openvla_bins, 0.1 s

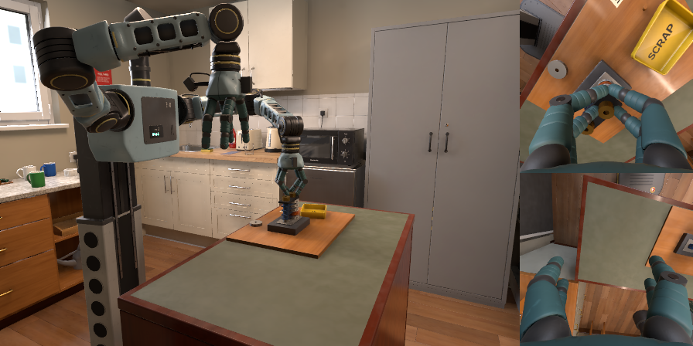R -66 -69 700, 1 98 18, 27 -17 95, 112, tips 19 -66 131, 19 66 131, -19 66 131, -19 -66 131. L 104 63 1159, 1 98 17, 98 -5 22, 0, tips 19 9 127, 19 -5 125, -19 -17 131, -19 17 130. Base. Camera 1253, -1 -98 -18

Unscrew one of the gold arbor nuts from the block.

128 128 128 128 128 128 255 128 128 128 128 128 128 128 128 128 128 128 128 126 128 126 128 88 120 41 128 128 128 128 128 128 128 128 128 128 128 128 128 128 128
